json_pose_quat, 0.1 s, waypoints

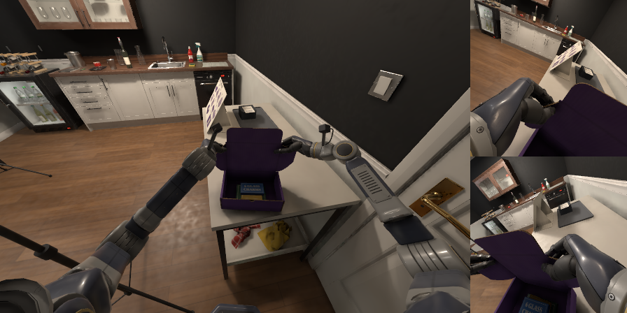R 633 -141 195, 1 87 -49, 100 -1 1, 0, tips 17 41 124, 23 52 125, 4 53 124, -12 52 122, -26 51 109. L 622 79 203, 60 -55 -58, -67 -74 0, 0, tips 16 -40 124, 22 -52 125, 5 -52 125, -12 -51 122, -27 -50 109. Base. Head 3 40. Camera 116 4 593, 76 4 -65, 5 -100 0
{"right": {"position": [0.633, -0.141, 0.195], "rotation": [0.351, -0.612, -0.610, -0.360], "gripper": 0.000, "thumb": [0.017, 0.041, 0.124], "index": [0.023, 0.052, 0.125], "middle": [0.004, 0.053, 0.124], "ring": [-0.012, 0.052, 0.122], "little": [-0.026, 0.051, 0.109]}, "left": {"position": [0.622, 0.079, 0.203], "rotation": [0.164, 0.829, -0.321, 0.427], "gripper": 0.000, "thumb": [0.016, -0.040, 0.124], "index": [0.022, -0.052, 0.125], "middle": [0.005, -0.052, 0.125], "ring": [-0.012, -0.051, 0.122], "little": [-0.027, -0.050, 0.109]}, "base": [0.000, 0.000, 0.000], "head": [0.051, 0.701]}

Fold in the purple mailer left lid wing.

{"right": {"position": [0.632, -0.139, 0.184], "rotation": [0.355, -0.617, -0.608, -0.352], "thumb": [0.020, 0.076, 0.104], "index": [0.019, 0.033, 0.115], "middle": [0.005, 0.045, 0.121], "ring": [-0.012, 0.047, 0.119], "little": [-0.027, 0.050, 0.109]}, "left": {"position": [0.619, 0.074, 0.203], "rotation": [0.079, 0.874, -0.154, 0.453], "thumb": [0.020, -0.076, 0.103], "index": [0.019, -0.030, 0.114], "middle": [0.005, -0.042, 0.119], "ring": [-0.011, -0.044, 0.120], "little": [-0.026, -0.049, 0.109]}, "head": [0.063, 0.695]}
